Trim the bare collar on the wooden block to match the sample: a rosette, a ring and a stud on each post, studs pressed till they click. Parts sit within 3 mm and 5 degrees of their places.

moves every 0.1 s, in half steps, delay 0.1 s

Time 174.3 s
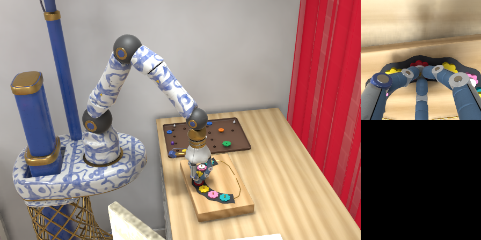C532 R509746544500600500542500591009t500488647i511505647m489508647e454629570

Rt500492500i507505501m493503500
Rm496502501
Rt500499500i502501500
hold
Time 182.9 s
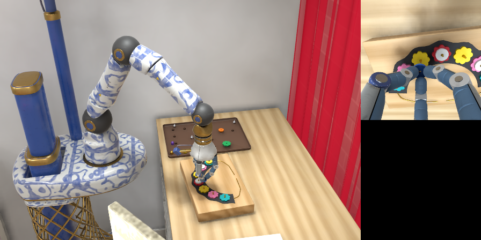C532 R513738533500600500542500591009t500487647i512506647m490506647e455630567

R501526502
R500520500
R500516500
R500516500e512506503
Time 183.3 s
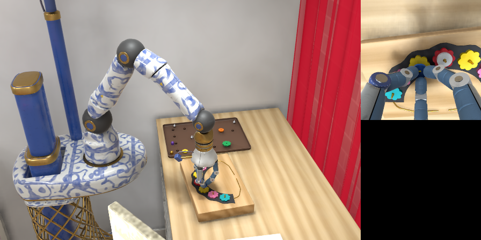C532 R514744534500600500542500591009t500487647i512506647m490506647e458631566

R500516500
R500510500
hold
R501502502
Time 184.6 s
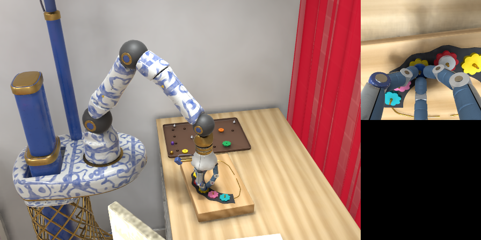C532 R513746534500600500542500591009t500487647i512506647m490506647e459632566

Rt500493500i506504500m492505500
hold
hold
Ri501501500
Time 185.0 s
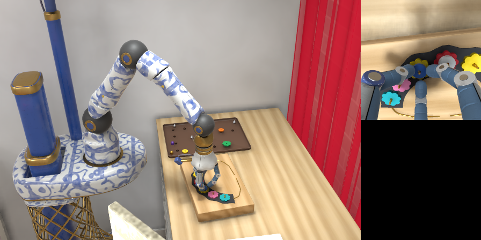C532 R514746534500600500542500591023t500480647i517510647m483510647e459632566

hold
R500488500
R501474502
R501472522
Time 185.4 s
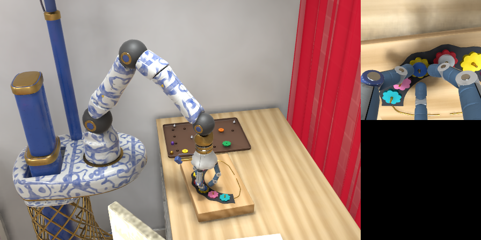C532 R514744534500600500542500591025t500480647i517510647m482510647e458631567

R502480547500498500500
R501486574
R503492591501496502500
R503498602
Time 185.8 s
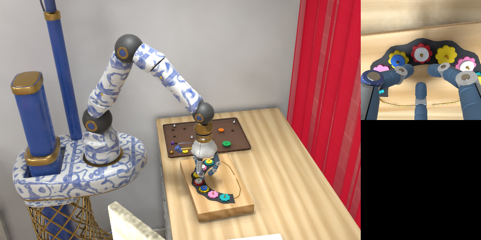C532 R514740549500600500541500591025t500480647i517510647m482510647e454628573

R504502604500498500500
R504502604502496499500
R504504604
R504506604501498502500
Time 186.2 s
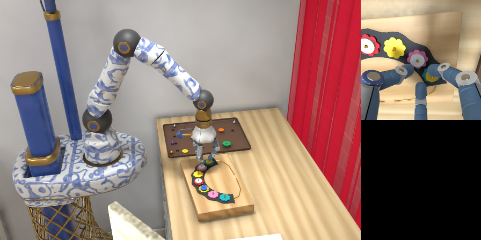C532 R516741569500600500539500592025t500480647i517510647m482510647e453627579

R504508604500496500500
R503508602502496499500
R503510602
R504512604503496501500
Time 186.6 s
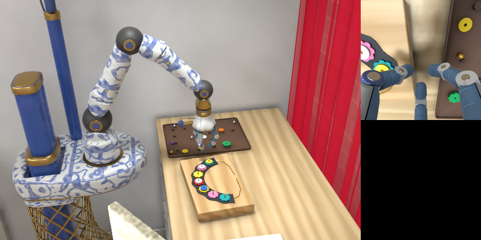C532 R517743594500600500537500593025t500480647i517510647m482510647e455628588

R504514604
R503516602502496499500
R502516600
R502518594500498500500
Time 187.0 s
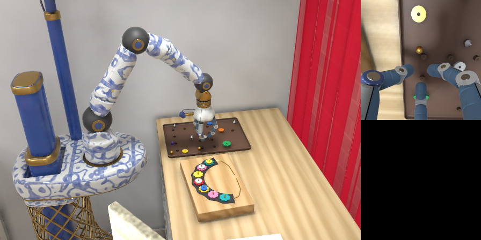C532 R518746617500600500534500594025t500480647i517510647m482510647e459631597

R503520582500498500500
R503518567502498499500
R501514550502498499500
R500508529
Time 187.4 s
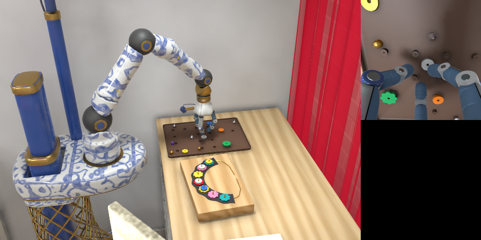C532 R519750632500600499533501594025t500480647i517510647m482510647e463636604

R501504511
hold
hold
R499514498
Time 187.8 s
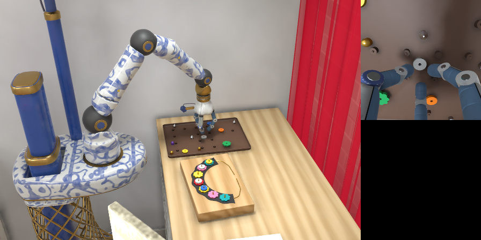C532 R519751634500600500533500594025t500480647i517510647m482510647e463636605

R498528496
R501530497
R501526497
R499518498
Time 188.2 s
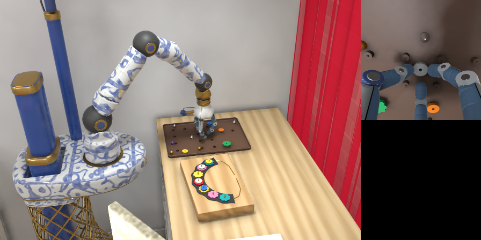C532 R519757633500600500533500594025t500480647i517510647m482510647e466639606

R500508500
R500504500
hold
hold
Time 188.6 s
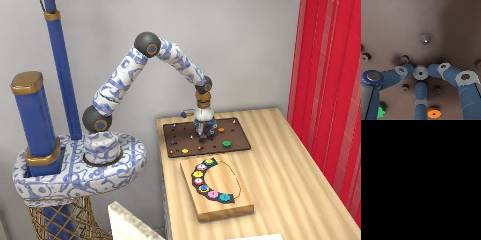C532 R519758633500600500533500594025t500480647i517510647m482510647e467639606

hold
Rt500505500i496497500m504497500
hold
Rt500505500i495497500m505497500
Rt500505500i495497500m505497500
Rt500505500i495498500m505497500
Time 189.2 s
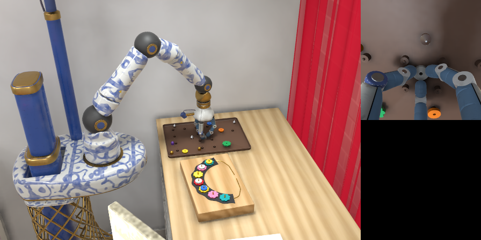C532 R519758633500600500533500595016t500484647i514508647m486508647e467639606

Rt500505500i500500499m505497500
Rt500506500m506497499
Rt500503500m502500499
Rt500504498i494497498m506497497
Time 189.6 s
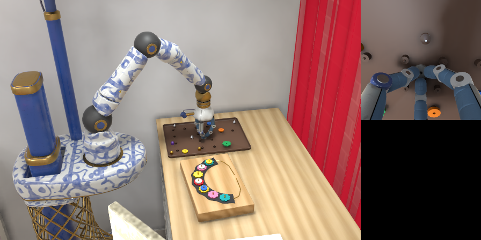C532 R520758633500600500533500594010t500489647i512507647m489506648e467639606

Rt500506496i489494496m510494494
R498498501t500507496i489494496m511493494
R500488500t500505497
R500476500i494496497
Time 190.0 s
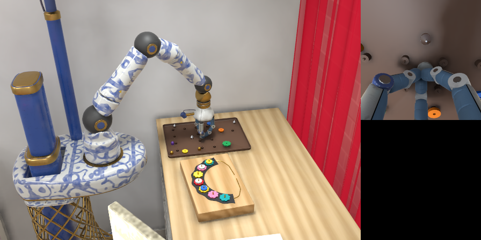C532 R519758633500600500533500594000t500493645i507504645m494504645e467639606

R500472500t500502501i499500502m502499501
R499482498
Rt500503501i498499501m503498501
R500498500t500502499i498499499m502498499
